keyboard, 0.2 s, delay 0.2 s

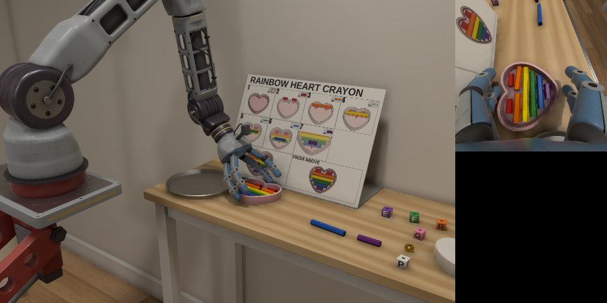R 62 494 1136, 52 69 -49, -68 0 -73, 115, tips 18 -66 148, 18 65 148, -18 65 148, -18 -65 148. Base. Camera 535, -1 33 94, 100 3 0

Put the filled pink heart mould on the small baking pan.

> thumb 0 -1 -1 index 0 6 -1 middle 0 5 -1 ring 0 -5 -1
